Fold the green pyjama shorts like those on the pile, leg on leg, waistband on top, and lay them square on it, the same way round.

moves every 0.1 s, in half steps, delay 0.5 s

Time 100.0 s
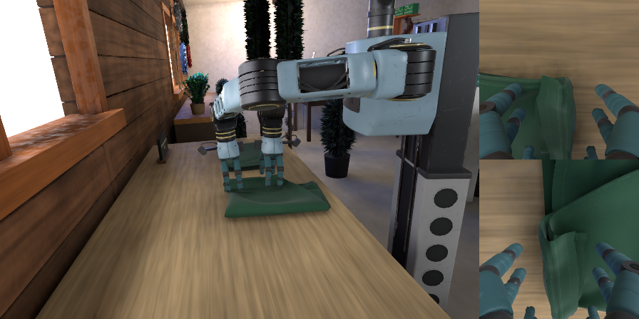C518 R519588476493600499509500400091t519446631i519554631m481554631r481446631e535518551 L489589473507600500490500600091t518554631i519446631m481446632r481554631e511511404

R502516495503500501500 L502516495501500502500
R503518496 L503518496
R503518501 L502516499
R502516508 L501514506
R501512515 L500510513
R500506522 L501506524
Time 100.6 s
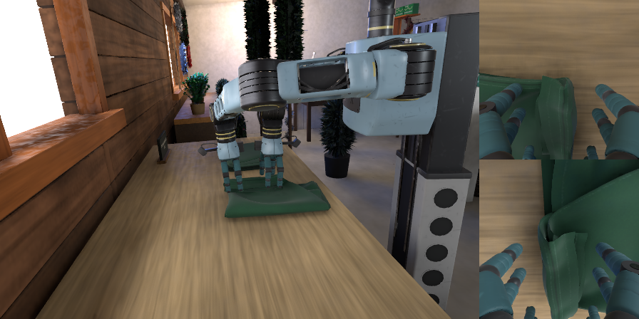C518 R519589476493600499509500400091t519446631i519554631m481554631r481446631e535519550 L489589472507600500490500600091t518554631i519446631m481446632r481554631e511511404

R499502530 L500502531
R497498535 L500498536
R497496539 L499496538
R498496541 L497496539
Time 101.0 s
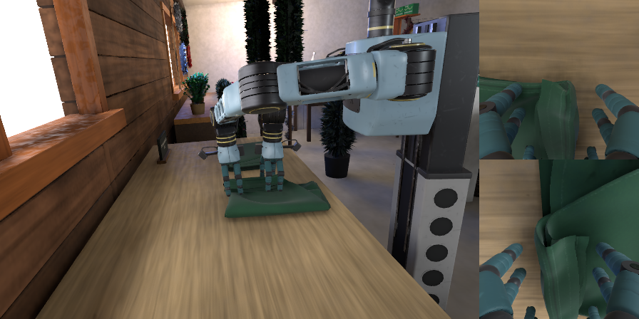C518 R519592476493600500509501400091t519446631i519554631m481554631r481446631e535520549 L489592472507600501490500600091t518554631i519446631m481446632r481554631e511513404

R498498541 L498496541
R498498541 L498498541
R498500541 L498500541
R498500541 L498500541
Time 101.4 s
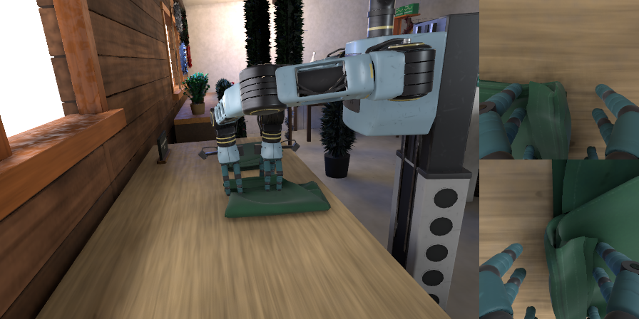C518 R519593480493600500509501400092t519446631i519554631m481554631r481446631e537520553 L489593476507600501490500600091t518554631i519446631m481446632r481554631e512514408

R498502541 L498500541t500498500i500503501m500503500r500498500
R497502539t500505501i500492501m500492501r500508501e522492527 L497500539t500496500i500509501m500507501r500493501
R498502537t500504500i500496500m500496500r500504500e521492525 L498502537i500505500m500503499r500497499
R498502532i500496500m500496500e518488522 L498502532m500503500r500497500
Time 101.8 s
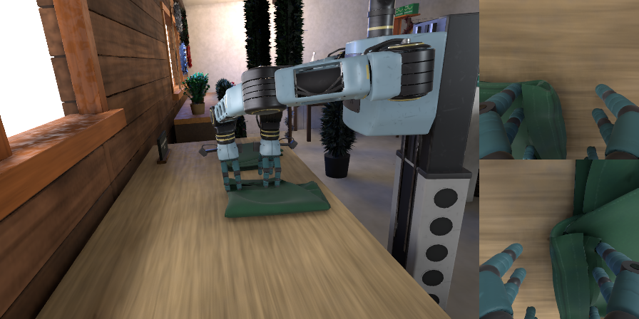C518 R518593487493600500510500400092t519446631i519555631m481554631r481446631e540519559 L488593483507600500490500600091t518554631i519446631m481446632r481554631e513515415

R499502530i500498500m500498500r500502500e520494521 L499502530t500494500i500508500m500508500r500492500
R499502525t500509500i500484500m500485500r500515500e518498518 L499502525t500497500i500502500m500503500r500497500
R500502522t500504500i500496500m500497500r500503500e517500516 L500502522t500494500i500510500m500509500r500491500
R499502516t500504499i500497499m500498499r500502499e509498509 L501502515t500498500i500501500m500502500r500498500
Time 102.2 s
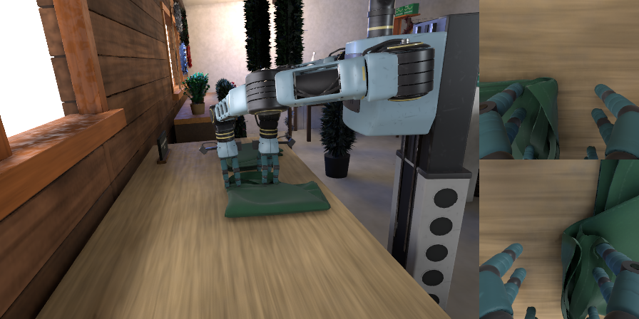C518 R518593494493600500509500400090t519447632i519554631m481553632r481447632e544518564 L487593490507600500490500600087t518552631i519448631m481448632r481552632e515517423

R501502511t500505499i500495499m500495499r500505499 L501500511t500493500i500511500m500510500r500490500
R500500504t500500499i500500499m500501499r500499499 Lt501500500i500498500m500499500r500501500
Rt500499500i500501500r500499500 Lt500501500
hold
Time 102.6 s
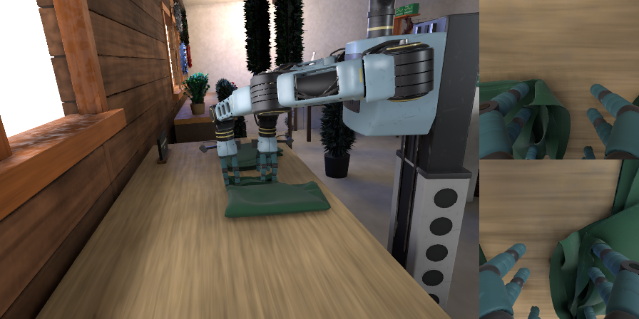C518 R517593499493600500509500400079t519452631i519548632m481546632r481453632e548517567 L487593495507600500490500600075t518546631i519455631m481454632r481546632e518518429

Rm500502500
hold
hold
hold
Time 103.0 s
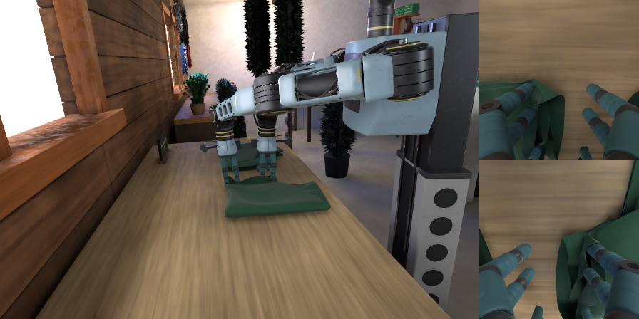C518 R517594501493600500509500400067t519458631i519541631m481540631r481459631e549517569 L487594498507600500490500600064t518542631i519461631m481460632r481540632e520519433

hold
R503498496 L502498495
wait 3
R501500497
hold
hold
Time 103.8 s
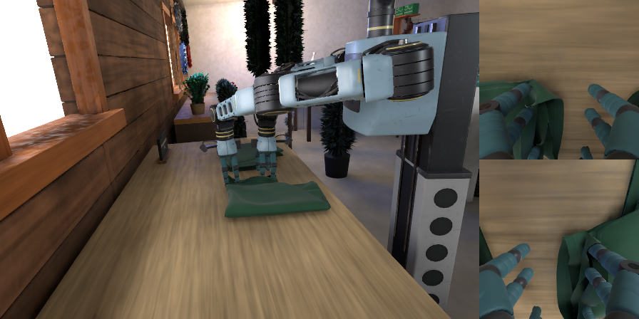C518 R517594501493600500509501400072t519456631i519544631m481543631r481456631e549517569 L487594498506600501490500600071t518544631i519457631m481456632r481543632e520519433

B501496500
B503486500
B505476500
B506474500
B504483500
hold
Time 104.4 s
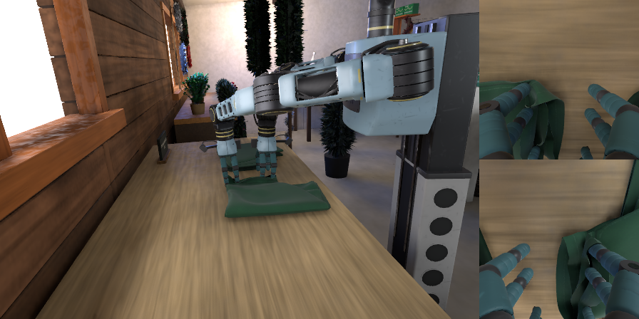C518 R517594501493600500509501400072t519456631i519544631m481544631r481456631e549517568 L487594497506600501490500600071t518544631i519457631m481456632r481543632e520519432

hold
hold
hold
R501500506498502501500
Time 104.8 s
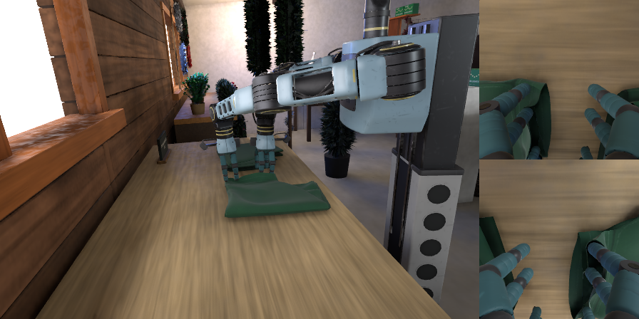C518 R516594509493600500509501400072t519456631i519544631m481544631r481456631e548517576 L486594505506600501490500600071t518544631i519456631m481456632r481543632e519519440

hold
R502498499
hold
hold
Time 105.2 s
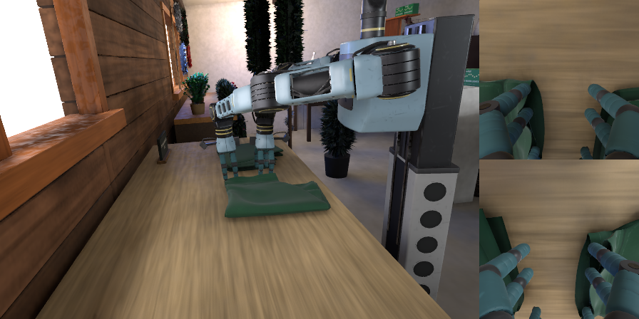C518 R516594509493600501510501400072t519456631i519544631m481544631r481456631e548517577 L485593506506600501490499600071t518544631i519456631m481456632r481543632e518519441

hold
hold
R502492499t500502500i500498500m500497500r500502500 L503492501i500501500
R501486497t500507500i500491500m500491500r500508500 L503486501t500495500i500509500m500508500r500492500
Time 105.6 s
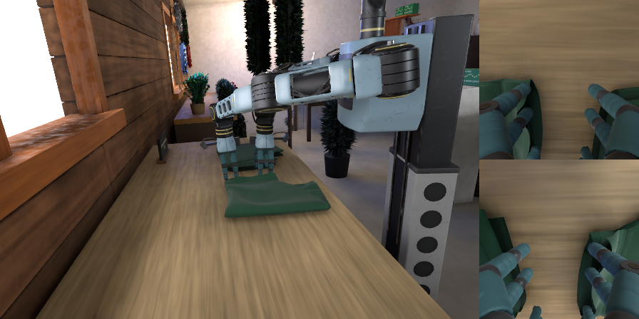C518 R516594511493600500509500400072t519456631i519544631m481544631r481456631e548517578 L486594507507600500490500600071t518544631i519456631m481456632r481543632e519519442

R501472497t500504500i500495500m500495500r500504500 L504472503t500496500i500504500m500503500r500497500
R502462499t500511500i500484499m500484499r500515499 L504462504t500496500i500504500m500504500r500496500
R502452504t500503500i500496500m500495500r500504500 L503452501i500504499m500503499r500496499
R501446506t500501500i500499500m500499500r500501500 L501444493500502500500t500492499i500513498m500513498r500487498
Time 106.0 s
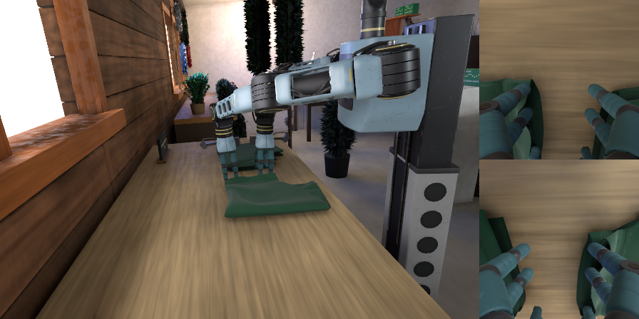C518 R516594511493600500509500400072t519456631i519544631m481544631r481456631e548517578 L486594507506600501490500600071t518544631i519456631m481456632r481543632e519519442

R503444510501504497500t500498500m500505500 L498440479502508499500t500498500i500503500m500503500r500497500
R502442513501510497500t500501500i500501500m500502500r500499500 L497438463502514499500t500490498i500513498m500513498r500487498
R500444518503514496500r500501500 L496440446503518501500t500499500i500497501m500499501r500502501
R498444519504516498500t500504500i500497500m500497500r500503500 L493440432503520501500i500499500m500500501r500500501
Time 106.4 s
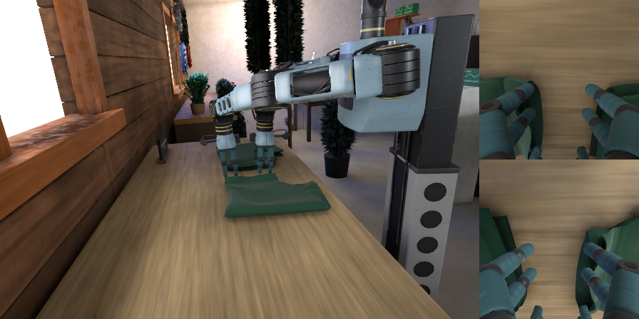C518 R516590511493600500509500400058t519462631i519537631m481536631r481463631e549515579 L486591508506600501490500600062t518540631i519461631m481460632r481540632e519517442

R496448522504518498500t500505500i500491499m500492499r500509499 L494444420504520500500t500500501i500496501m500497501r500503501
R491452522504518498500t500502500i500498500m500498500r500502500 L495448411504520500500m500499500
R487456522503518496500t500506499i500491499m500491499r500509498 L502452405504520500500
R479460520503518496500t500499500i500502500m500502500r500498500 L508456400503520501500
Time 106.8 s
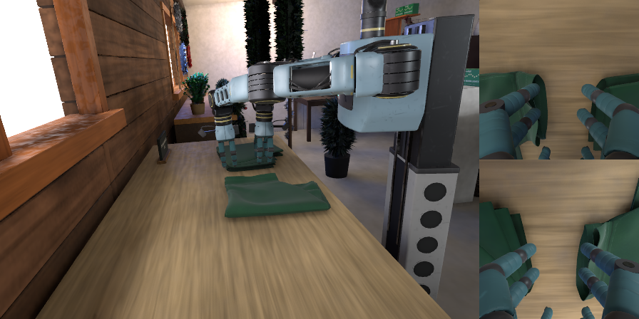C518 R516582512493600500507500400055t519464631i519535631m481535631r481465631e551512580 L485582506506600501494499600049t518535631i519469630m481468631r481532631e516512437

R472466516503520496500 L515464401502520499500
R464472513503520496500m500504501e485484487 L522470402502520499500
R455478509504520498500e477484480 L529478407502522499500
R447482502504520498500 L536482411502522499500
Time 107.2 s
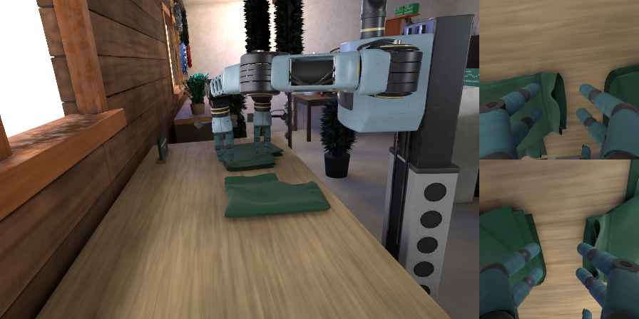C518 R516574516494600502498502400045t519469631i519530631m481530630r481470631e553509582 L484573495505600503504497600048t518533631i519468631m481468631r481531631e511506423

R443486493504520498500 L544488418502522499500
R436488485504520498500 L550492426502520499500
R431490474504520498500 L555496436503520501500
R428494464504520498500 L559498448503520501500
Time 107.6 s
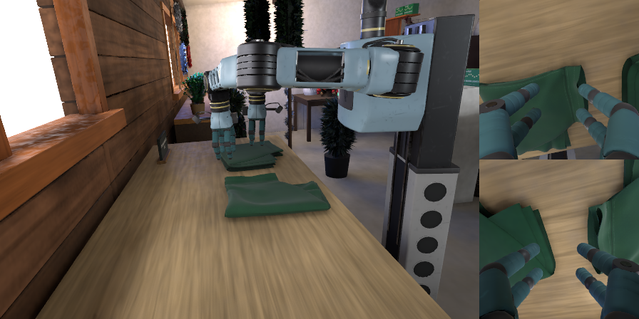C518 R511568519497600503487503401046t519468631i519531631m481531630r481469631e553507582 L485567480505600504515495599047t518532631i519468631m481468631r481531631e511502406

R426496450502520499500 L562500462502518499500
R424498442502518499500 L564502472502518499500
R423498431502518499500 L564502486502516499500
R427500425503516501500 L564502495502516499500e508498480
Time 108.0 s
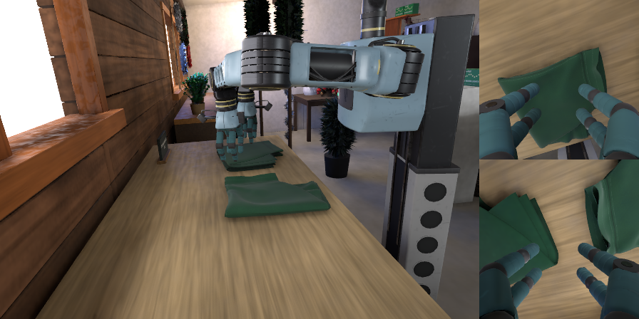C518 R502565519499600505476505403047t519468631i519531631m481532631r481468631e548505578 L491564466505600505527494596047t518532631i519468631m481468631r481531631e513500391

R431500420503516501500 L562502503502514499500e504496494
R436500422503516501500 L557502507502514499500e501498497
R444500428503516501500 L551502513502514499500e498498501
R452500435503516501500 L545500513504514500500
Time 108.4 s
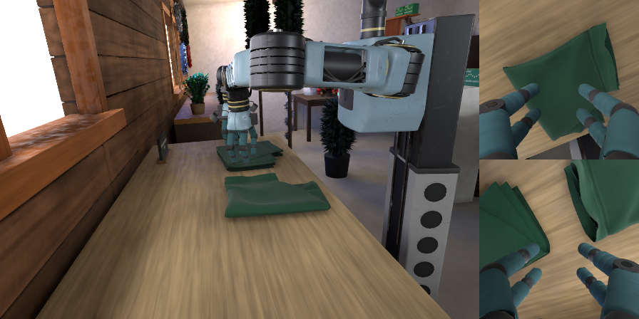C518 R490565513502600507466507406048t519468631i519531631m481532631r481468631e538505568 L501564459504600506537492593047t518532631i519468631m481468631r481531631e517500382

R463500449501516502500 L533500513504514500500
R475500463501516502500 L525500510503514501500
R487498479
L509500504
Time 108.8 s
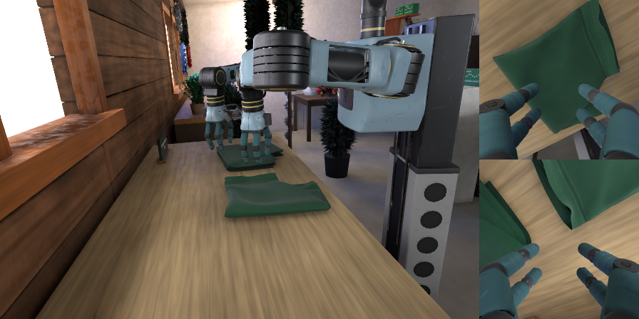C518 R479565501504600508458509410048t519468631i519531631m481532631r481468631e529506552 L510565459505600507544491589047t518532631i519468631m481468631r481531631e518500380

R501498497500502500500
hold
R503500501
hold
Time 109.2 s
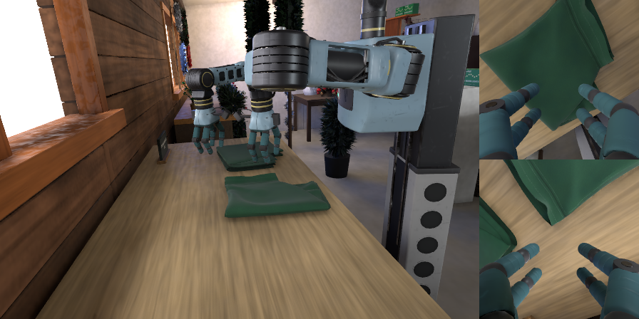C518 R472565492506599509450511414048t519468631i519531631m481532631r481468631e526506538 L516565461505599509551490586047t518532631i519468631m481468631r481531631e517500380

hold
hold
hold
R502498504 L502500504
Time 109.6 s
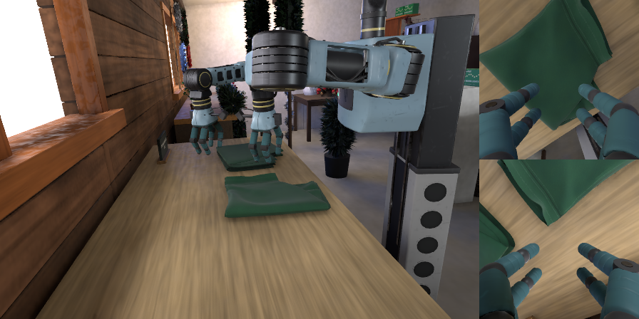C518 R471565490506599509447511416048t519468631i519531631m481532631r481468631e525507536 L517565461505599509553490584047t518532631i519468631m481468631r481531631e517500381

R503498505
hold
hold
R503500501
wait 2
B499499503
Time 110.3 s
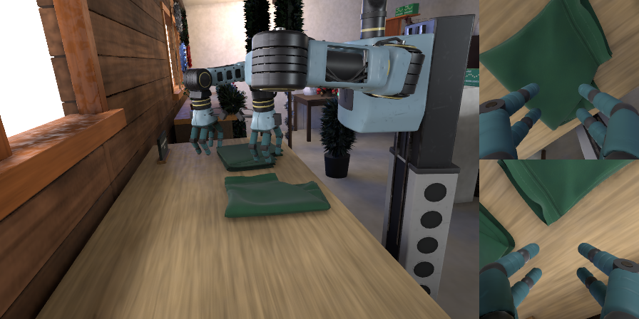C518 R471565491506599509447511416048t519468631i519531631m481532631r481468631e525507536 L517565461505599509553490584047t518532631i519468631m481468631r481531631e517500381

B498497512
B496493525
B494490539
L504498503 B492486552
B490484562
B489481570
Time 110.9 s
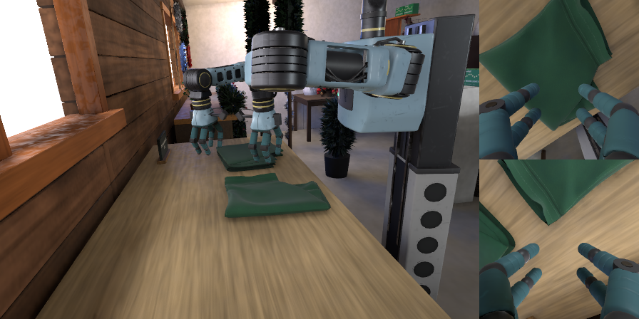C518 R471565491506599509448511415048t519468631i519531631m481532631r481468631e525507536 L517565461505599509553490584047t518532631i519468631m481468631r481531631e517500381

B488480575
B488479578
B488479579
B488479577
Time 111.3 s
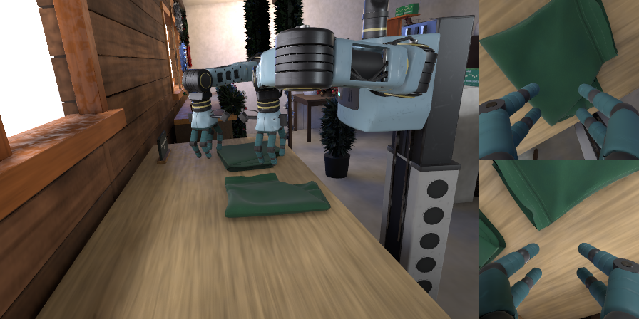C518 R471565481505599510457511411048t519468631i519531631m481532631r481468631e521507532 L520565456504599509544490589047t518532631i519468631m481468631r481531631e529500376

B488480572
B489483564
B491486555
B493489544
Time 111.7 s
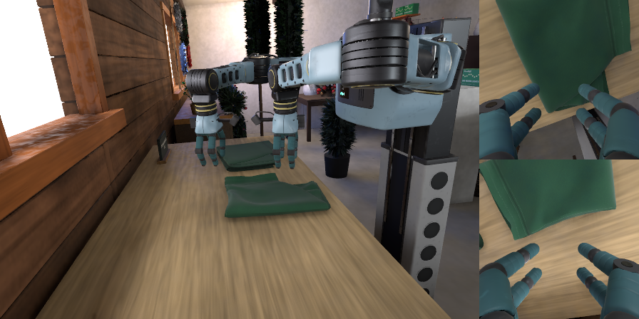C518 R477565460503599510476511403048t519468631i519531631m481532631r481468631e515507520 L530565447502599510524490597047t518532631i519468631m481468631r481531631e555500370

B495491531
B498495517
hold
hold
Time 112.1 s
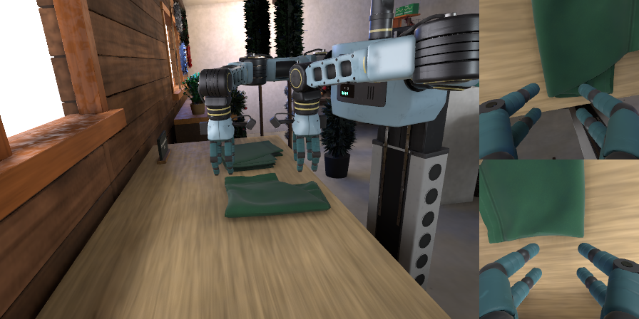C518 R487565442500599511497511401048t519468631i519531631m481532631r481468631e511507508 L541565440500599510503490599047t518532631i519468631m481468631r481531631e582500370

hold
hold
hold
hold
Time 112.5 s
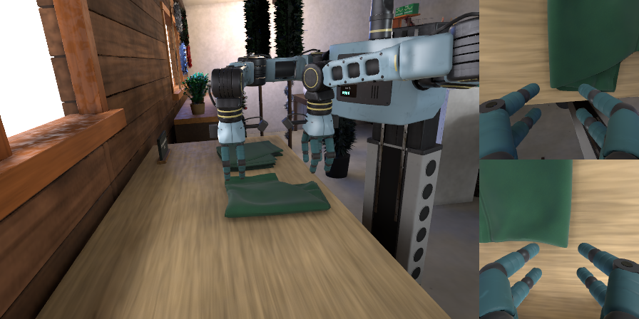C518 R492565434499599511507511401048t519468631i519531631m481532631r481468631e510507503 L546565437499599510494490599047t518532631i519468631m481468631r481531631e594500372

hold
hold
R501502502 L501504502
R502514504e501518497 L501514502e500516500
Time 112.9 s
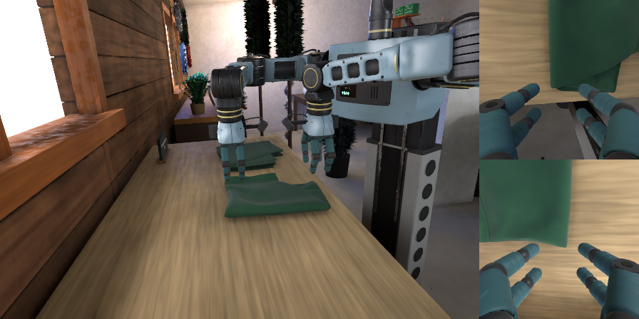C518 R492565434499599511507511401048t519468631i519531631m481532631r481468631e510507503 L546565437499599510494490599047t518532631i519468631m481468631r481531631e594500372

R502532504e501536497 L501532502e500534500
R502552504e501554497 L501552502e500554500
R501566502e503564496 L501566502e498564501
R501572502e503570496 L501572502e498570501
R503570501e503568496 L503570501e498568501
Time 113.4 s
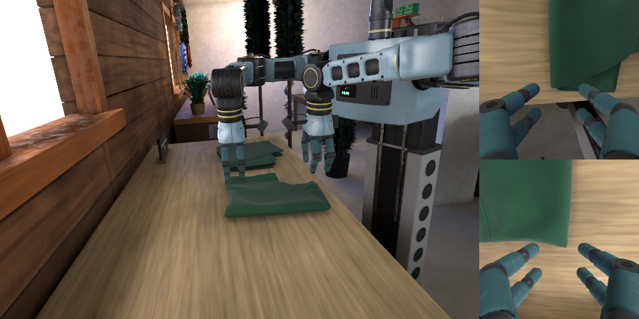C518 R492565434499599511507511401048t519468631i519531631m481532631r481468631e510507503 L546565437499599510494490599047t518532631i519468631m481468631r481531631e594500372

R503566501e501566497 L503566501e500566500
R503558501e501562497 L504560503e500562500
R501546502e501556497 L502548504e500556500
R501530502e501540497 L501530502e502540499
